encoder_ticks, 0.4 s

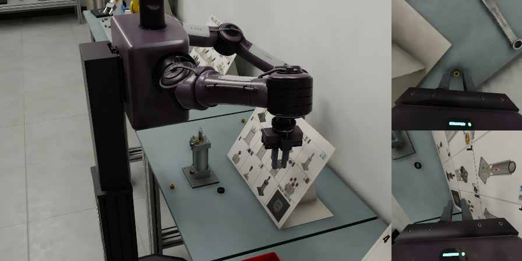R joints 118 59 -127 129 -72 4 76, 371 -239 172, 0 0 -100, 99 -17 0, 19. L joints 82 -2 -120 43 -63 15 89, 583 38 19, 0 0 -100, 79 61 0, 27. Torso joints 824. Base. Camera -228 -1211 966, 28 81 -52, 95 -32 0
3395,2714,607,3510,1232,2089,2911,19,2979,2020,685,2541,1331,2217,3059,27,824,0,0,2048

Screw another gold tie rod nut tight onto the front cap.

3395,2714,607,3510,1232,2090,2911,19,2979,2022,686,2543,1332,2215,3059,0,824,0,0,2048
